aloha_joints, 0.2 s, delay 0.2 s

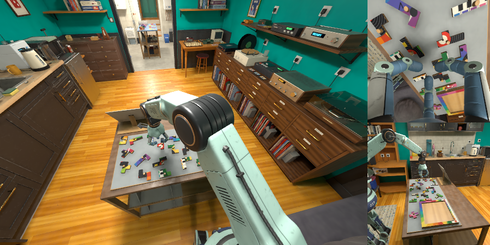R joints -38 45 75 -4 56 80, 475 374 960, 0 0 -100, 77 -64 0, 25, tips 0 -21 133, 18 10 133, -18 10 133. Torso joints 309. Base. Camera 51 212 1563, 70 2 -72, 3 -100 0
[-0.662, 0.784, 1.313, -0.067, 0.976, 1.389, 0.18, 0.000, -0.021, 0.133, 0.018, 0.010, 0.133, -0.018, 0.010, 0.133, 0.309, 0.000, 0.000, 0.000]

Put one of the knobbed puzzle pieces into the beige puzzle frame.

[-0.662, 0.783, 1.314, -0.067, 0.974, 1.389, 0.18, 0.000, -0.021, 0.132, 0.018, 0.010, 0.133, -0.018, 0.010, 0.133, 0.309, 0.049, 0.009, 0.188]
